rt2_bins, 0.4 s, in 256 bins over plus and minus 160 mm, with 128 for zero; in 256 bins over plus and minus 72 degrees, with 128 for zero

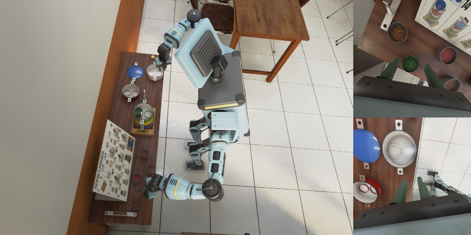R 399 -324 158, 2 -6 -100, -94 -34 0, 28. L 428 550 66, 25 7 -97, 27 -96 0, 67. Base. Camera 383 841 1586, -7 -47 -88, -99 -4 10

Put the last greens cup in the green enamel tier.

0 123 78 117 133 129 107 190 128 128 128 128 128 128 100 128 128 128
